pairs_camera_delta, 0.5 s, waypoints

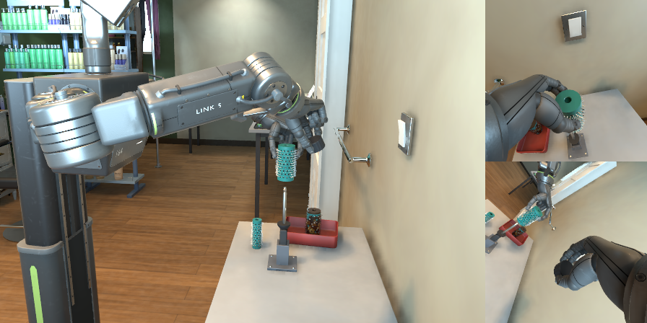R 133 -36 811, 43 81 40, 34 -55 76, 24, tips 11 21 104, 20 56 105, 4 59 105, -9 36 47, -18 35 43. L 113 -19 1080, 4 96 -26, -99 2 -10, 45, tips 13 -9 104, 21 -67 105, 6 -67 106, -9 -35 47, -18 -35 43. Base. Camera 573, 1 -97 -25

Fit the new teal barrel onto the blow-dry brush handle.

R: position x=+0 y=+0 z=+0 grip=-15 thumb thumb_x=+2 thumb_y=+19 thumb_z=-5 index index_x=-1 index_y=-6 index_z=-2 middle middle_x=+0 middle_y=-13 middle_z=-5 ring ring_x=+0 ring_y=-1 ring_z=+0 little little_x=+0 little_y=+0 little_z=+0 | L: position x=+0 y=+8 z=+16 rotation rx=+0.4 ry=-0.4 rz=-0.1 grip=-15 thumb thumb_x=+2 thumb_y=-31 thumb_z=-8 index index_x=-2 index_y=+16 index_z=-3 middle middle_x=-1 middle_y=+16 middle_z=-4 ring ring_x=+0 ring_y=+0 ring_z=+0 little little_x=+0 little_y=+0 little_z=+0
